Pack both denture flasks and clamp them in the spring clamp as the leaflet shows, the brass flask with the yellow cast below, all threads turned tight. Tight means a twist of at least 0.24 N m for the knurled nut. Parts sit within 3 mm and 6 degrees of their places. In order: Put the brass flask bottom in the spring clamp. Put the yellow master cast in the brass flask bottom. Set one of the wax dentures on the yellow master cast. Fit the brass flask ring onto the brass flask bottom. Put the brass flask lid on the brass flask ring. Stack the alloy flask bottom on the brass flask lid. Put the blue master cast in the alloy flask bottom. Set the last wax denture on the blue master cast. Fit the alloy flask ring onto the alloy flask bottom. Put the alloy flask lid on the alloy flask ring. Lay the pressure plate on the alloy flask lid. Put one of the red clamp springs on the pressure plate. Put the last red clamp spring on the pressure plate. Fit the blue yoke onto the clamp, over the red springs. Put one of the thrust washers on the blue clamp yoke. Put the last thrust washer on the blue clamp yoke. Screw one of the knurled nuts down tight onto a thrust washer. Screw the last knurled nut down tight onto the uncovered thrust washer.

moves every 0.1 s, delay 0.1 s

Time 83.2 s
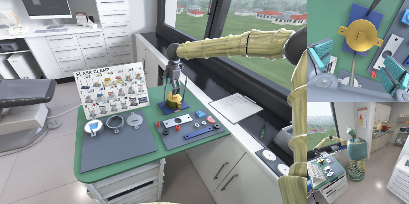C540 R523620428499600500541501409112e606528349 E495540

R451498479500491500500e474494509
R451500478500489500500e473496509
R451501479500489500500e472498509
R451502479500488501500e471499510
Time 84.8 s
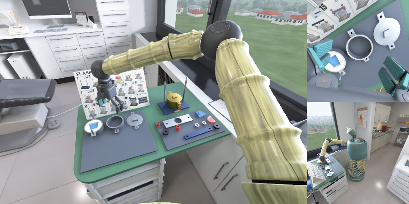C540 R437629391500600500590500457112e544533362 E495540

R455518481500492500500e460516500
R460521483501494500500e463516499
R467523485501496501500
R480521490
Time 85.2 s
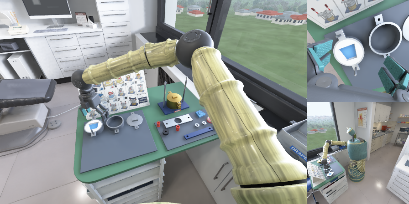C540 R418638383501600500595499468112e527540362 E495540

R492515497
R498508499
hold
hold
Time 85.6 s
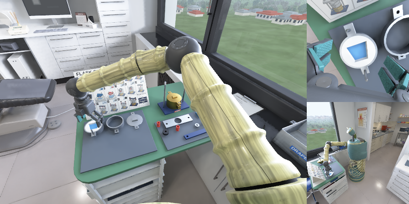C540 R414644381500600500595500469112e524542361 E495540

hold
hold
hold
R500506500
R501514499
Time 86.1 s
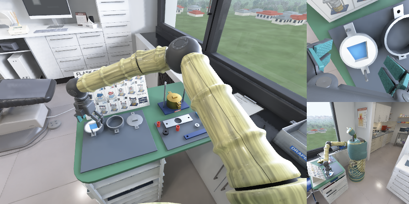C540 R414645382500600501595501469112e524543362 E495540

R501523499e497514503
R501526499e497518504
R500521500
R500512500
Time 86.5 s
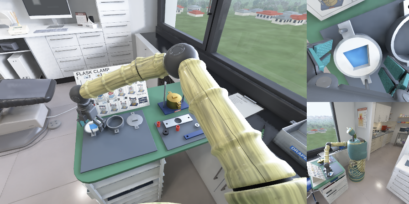C540 R415655381500600500595500469112e523549363 E495540

R500505499
hold
R500500500
hold
R500500500500499500460
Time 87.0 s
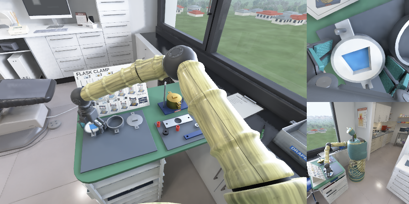C540 R415656381500600501595500469112e523550363 E495540

R500500500500499500460
R500499500500500500460
R500500500500500500490
R500500500500500500490
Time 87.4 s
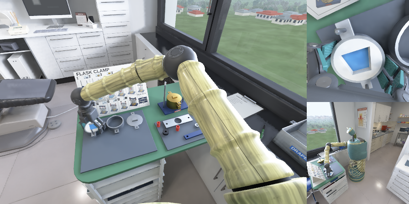C540 R415656381500600500595500469099e523550363 E495540

R500500500500500500490
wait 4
R500493500
R500485500
R501474500
R504465501e509485499
R514461506
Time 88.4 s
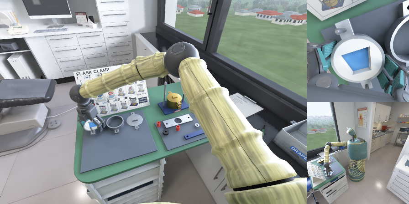C540 R415649381500600501595500469099e525544362 E495540

R526463512
R534466515
R538468516e538483500
R540470517499499499500e540487500
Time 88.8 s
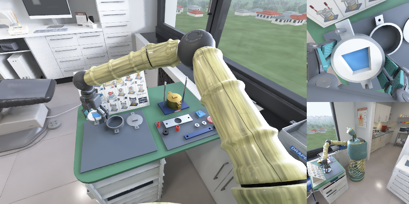C540 R427633387499600501595501469099e540535362 E495540

R542473519e539488499
R543474519500499500500e540487497
R543475519500499500500e540489496
R544476519500499499500e538490495
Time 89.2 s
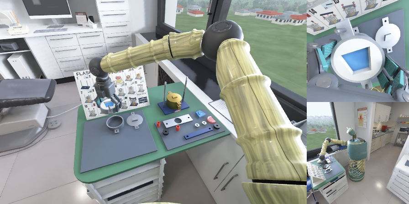C540 R445621394499600500596501471098e558529361 E495540

R545477519500499499500e538491494
R545478519500499500500e538493493
R545479520500499500500e536494492
R544480520e534495492
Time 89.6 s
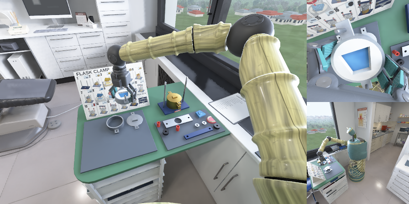C540 R465612403499600500596501473098e575526358 E495540

R545480520500499499500e534496491
R545481519e532497491
R545483519500499500500
R546483520500498500500
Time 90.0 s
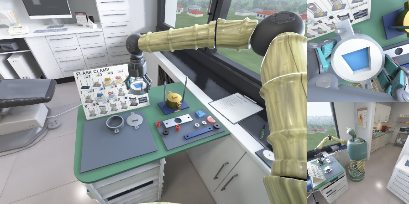C540 R485604412499600500597501474098e591525354 E495540

R546483520e529500490
R546484520500499499500e527502490
R546486520e526502490
R546488520e525503490
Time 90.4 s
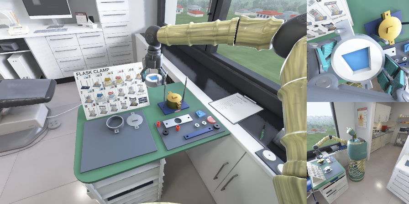C540 R506598421499600500597501477098e603526349 E495540

R547489521500499500500e523502490
R546493520e521505491
R543497519e519507493
R533506514
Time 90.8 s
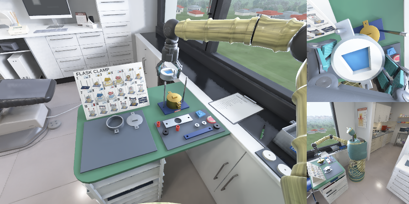C540 R527594430499600500597501478098e613528345 E495540

R522515509
R510527504
R502537501e503516505
R499544500e502520507
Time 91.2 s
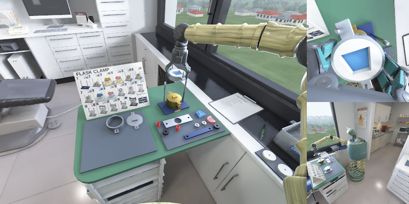C540 R535604434499600500597501477098e616534346 E495540

R499548499e501521507
R499546499e500518506
R499541499e500518506
R499529499
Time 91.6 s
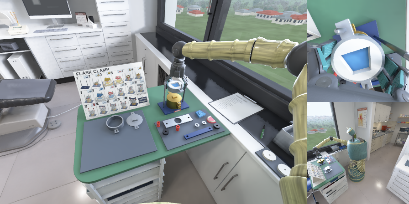C540 R535626433500600500597500477098e616542349 E495540

R500517499
R500505499
R499499499
hold
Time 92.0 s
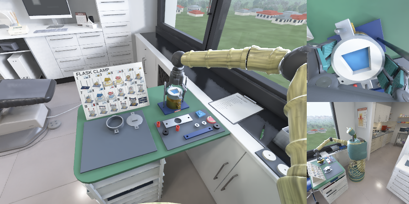C540 R535633433499600500597501477098e616545350 E495540

hold
hold
R500498499501499500500
R499499499
R499501499
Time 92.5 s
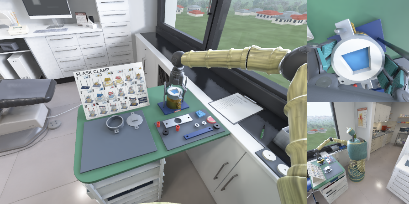C540 R535633433499600501598501478098e616545350 E495540

R500502499
R500503500
R499503500
R499503499
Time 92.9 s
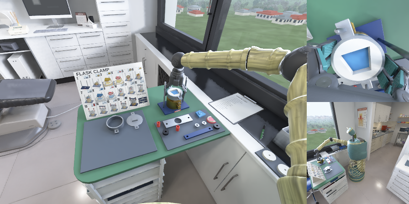C540 R535635433499600501598501478098e616545350 E495540

R499503499
R500503500
R500502500
R499501499
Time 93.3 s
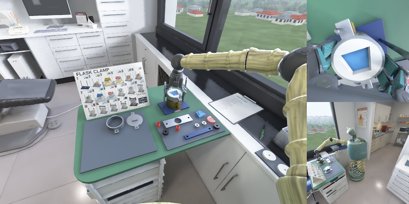C540 R535637433499600501598501478098e616546350 E495540

R499500499
hold
hold
R500499499500500500510
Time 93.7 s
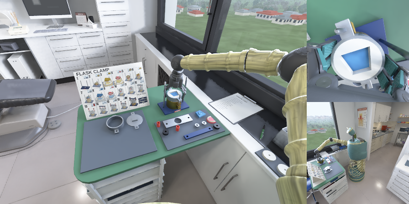C540 R535638433499600501598501478098e615546350 E495540

R500499499500500500509
hold
hold
hold
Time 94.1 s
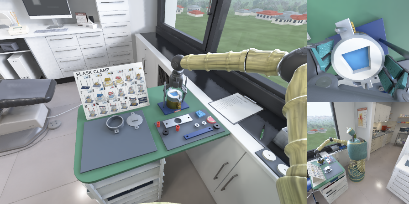C540 R535638433499600501598501478108e616546350 E495540

hold
hold
R499493500
R499484500e502497498
R500470500
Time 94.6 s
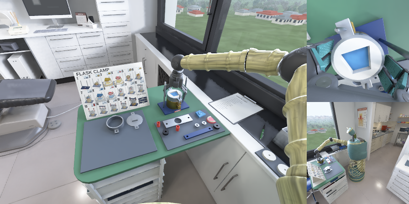C540 R535636433499600501598501478108e616545350 E495540

R500458500
R500450500e502479492
R500448499e501479492
R500453500e499481493
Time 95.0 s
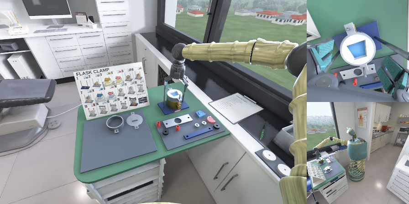C540 R535617433499600501598501478108e617537347 E495540

R500460500e499484494
R506476496500501500500e506491493
R514492491500503500500e513496491
R522507486500508500500e520501488
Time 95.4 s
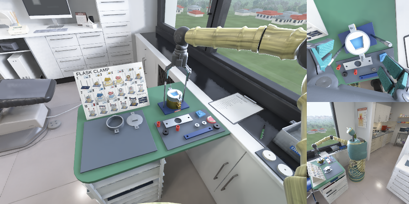C540 R538603432499600501597501477108e620532343 E495540

R526517483500513500500e525505485
R527522482499517500500e525507485
R525523483499518500500e523507486
R524524484500518500500e521508487
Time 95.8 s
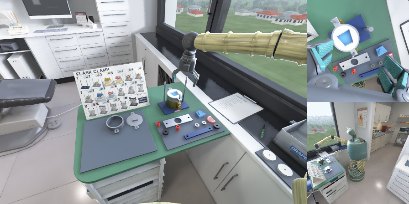C540 R549610425499600501590501457108e631534337 E495540

R523525484500519500500e520508487
R523525484499519500500e518509488
R522525485499518500500e517508488
R522527485500519500500e517510488
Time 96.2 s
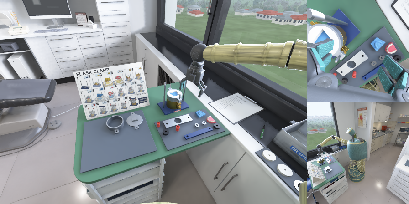C540 R559622418499600501574501433108e639538331 E495540

R522526485500518500500e517511488
R522529485500516500500e517513488
R521529486499513500500
R515523489499507500500
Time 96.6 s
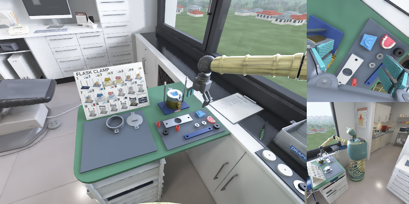C540 R569635411500600501554501416108e647543325 E495540

R509514494500503500500
R503507497
hold
hold
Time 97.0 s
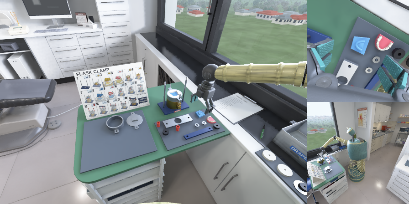C540 R573641409499600500549501413108e649545324 E495540

R500499500
R500499500500500499460
R501497499500500499460
R502496499500500500460
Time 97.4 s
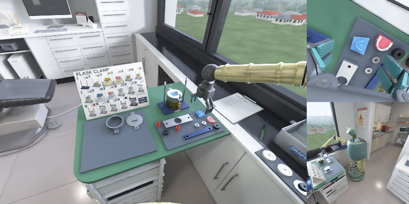C540 R573640409500600500549500413108e649544324 E495540

R502500499499501500500
R501505499
R500505500500501500460
R500501500500500500474
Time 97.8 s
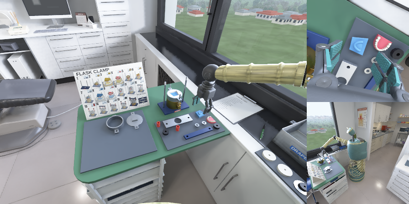C540 R574641409500600500548500412063e649545324 E495540

hold
hold
hold
hold
R498506499500500500504
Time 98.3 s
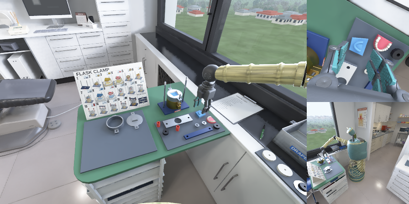C540 R574641409500600499549499413056e649545324 E495540

R497513499
R497522500500499500500e498511506
R497526500
R498522499500499500500
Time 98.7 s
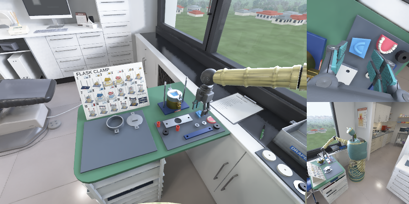C540 R573650409500600499549499413060e647548326 E495540

R498513500
R499506500
hold
hold
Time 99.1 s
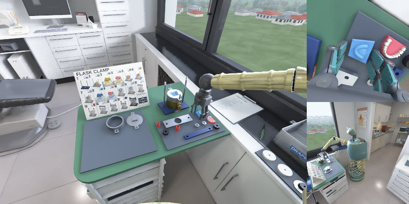C540 R572654409500600499550499413060e647549328 E495540

hold
R499499499501500500479
hold
hold
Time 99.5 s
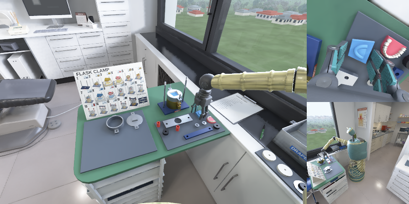C540 R572654409500600500550500413045e647549327 E495540

hold
hold
hold
R500493500500500500490
R499484500500502500500
